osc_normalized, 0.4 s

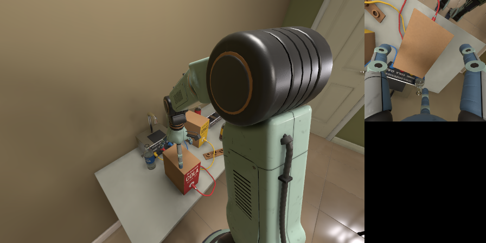R 390 -92 260, -1 0 -100, -4 100 0, 142, tips 0 -82 147, 72 41 146, -72 41 146. Base. Head -38 38. Camera 38 157 771, 62 -49 -62, -62 -79 0

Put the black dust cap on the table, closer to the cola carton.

[-0.011, -0.069, -0.009, -0.007, -0.021, -0.021, -0.78, 0.000, 0.077, 0.003, -0.064, -0.039, 0.003, 0.064, -0.039, 0.004, 0.000, 0.000, 0.000, 0.000, 0.000]
